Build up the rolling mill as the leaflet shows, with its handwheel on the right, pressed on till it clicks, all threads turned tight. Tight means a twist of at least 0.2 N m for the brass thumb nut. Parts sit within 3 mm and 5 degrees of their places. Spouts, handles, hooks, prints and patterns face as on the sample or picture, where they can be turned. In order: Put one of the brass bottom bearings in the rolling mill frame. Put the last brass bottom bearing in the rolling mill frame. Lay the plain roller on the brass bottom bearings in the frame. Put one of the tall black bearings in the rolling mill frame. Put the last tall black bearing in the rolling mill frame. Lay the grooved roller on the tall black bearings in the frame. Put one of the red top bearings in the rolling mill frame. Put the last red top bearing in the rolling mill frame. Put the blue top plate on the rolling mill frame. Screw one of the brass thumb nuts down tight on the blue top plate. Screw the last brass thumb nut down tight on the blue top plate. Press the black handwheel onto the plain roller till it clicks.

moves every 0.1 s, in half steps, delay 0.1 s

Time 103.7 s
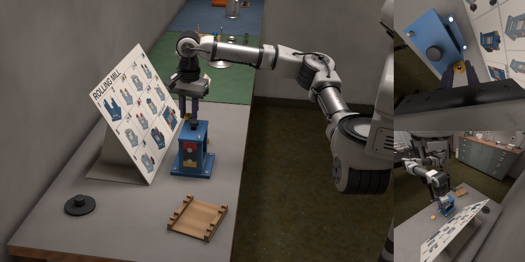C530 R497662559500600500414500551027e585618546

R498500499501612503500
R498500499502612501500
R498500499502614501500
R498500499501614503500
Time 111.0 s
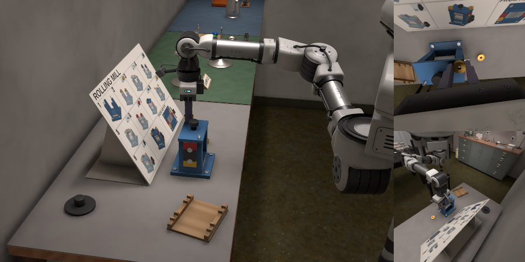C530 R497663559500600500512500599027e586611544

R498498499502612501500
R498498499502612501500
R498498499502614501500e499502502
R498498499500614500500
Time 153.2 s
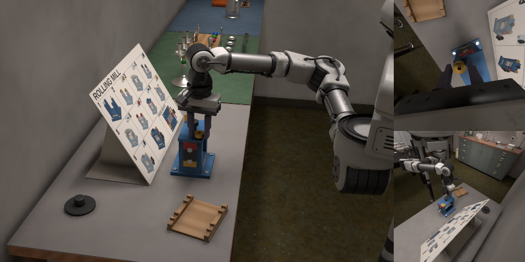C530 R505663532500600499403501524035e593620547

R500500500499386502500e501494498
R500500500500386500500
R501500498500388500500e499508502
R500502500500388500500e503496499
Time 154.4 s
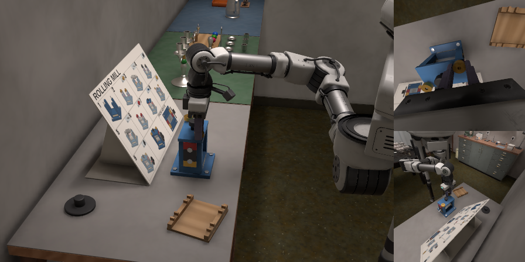C530 R505663532500600500477500403027e593621547

R500500500500614500500
R500500500500614500500
R500500500500614500500e505460487
R500500500500612500500
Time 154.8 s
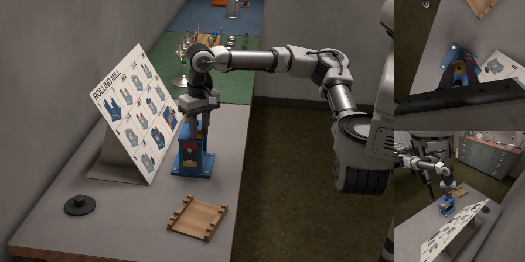C530 R505663532500600499412500452027e594614545

R498500499500612500500e500488496
R498500499500614500500
R498500499500614500500e499502502
R498500499500614500500e496506503
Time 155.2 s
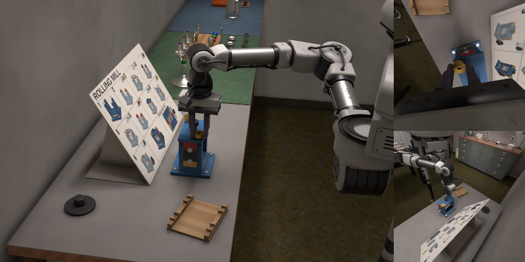C530 R506663532500600499406500533027e595609544

R498500499500612500500e498498499
R498500499498612499500e497502501
R498500499498614499500
R498500499500614500500e499504502
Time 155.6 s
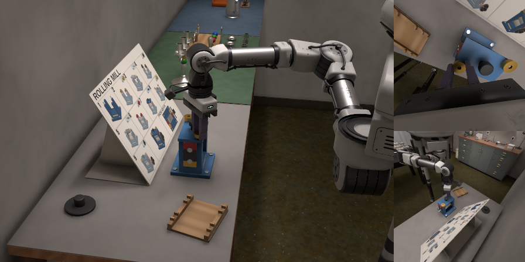C530 R506663532500600499461501592027e595610544

R498500499500614500500e500502500
R498500499500614500500e497504501
R498500499500614500500e498500499
R498500499500612500500e498496499
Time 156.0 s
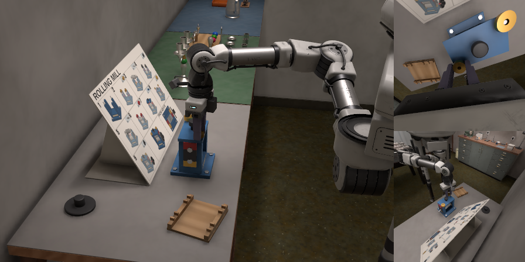C530 R506663532500600499533501595027e595610544

R498500499500612500500e497502501
R498500499500614500500e497500501
R498500499501614498500e496506503
R498500499500614500500
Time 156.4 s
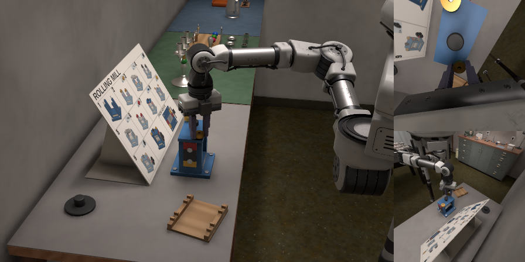C530 R506663532500600499595501530027e595610544

R500500500500614500500e497504501
R500500500500612500500
R500500500498612499500e499484493
R500500500498608499510
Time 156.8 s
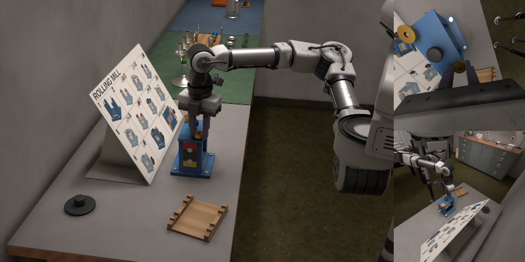C530 R505663532500600500586500449027e595609544

R500500500500582500508
R500500500501550498500
R500500500501524498500
R500500500500508500500
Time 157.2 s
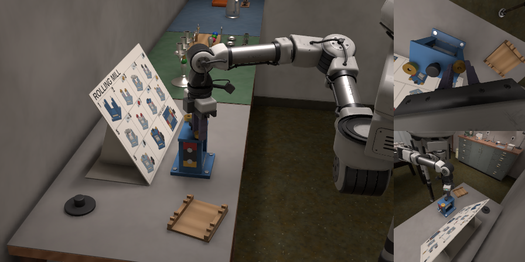C530 R505663532500600499542499409031e595604541

hold
hold
hold
hold
R500500500500454500500
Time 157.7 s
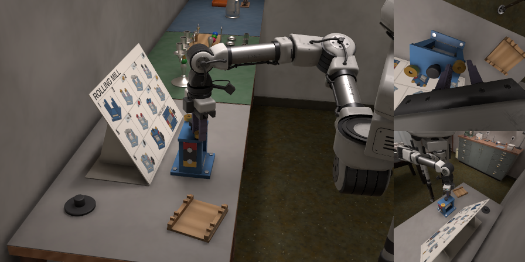C530 R505663532500600499539499408035e595604541

R500500500500408500500
R500500500500388500500e495544518
R500500500500386500500
R500502500500386500500
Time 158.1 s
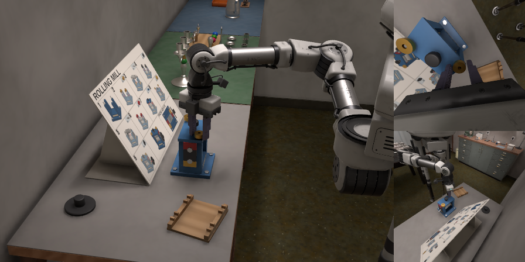C530 R505663532500600499580500441035e595609543

R500500500500388500500
R500500500500388500500
R500500500500386500500e494536510
R500500500500386500500
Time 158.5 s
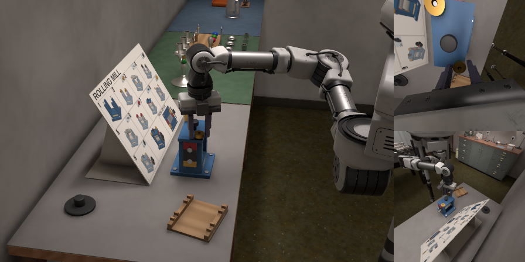C530 R505663532500600499596500530035e594616546

R500502500500386500500e499506502
R500502500499386502500
R500498500499388502500e500502500
R500500500500388500500e501492498
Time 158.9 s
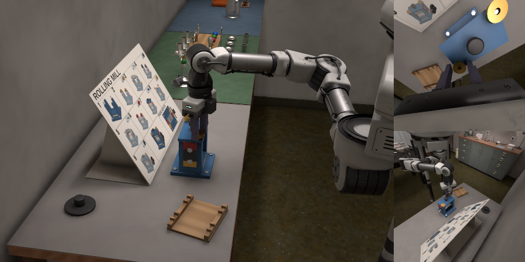C530 R505663532500600499551501586035e593620547

R500500500500386500500
R501500498500386500500e496510503
R500500500500386500500e501494498
R500500500500386500500
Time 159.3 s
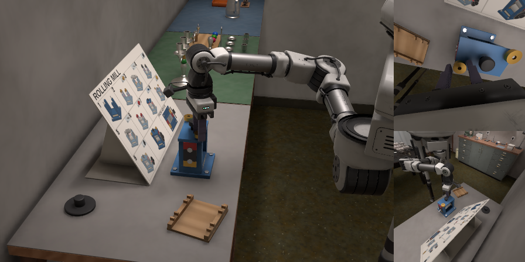C530 R505663532500600499461501592035e593621547

R500500500499388502500e503496499
R500500500497388501500e501494498
R500500500500386500500
R500500500500386500500e497502501
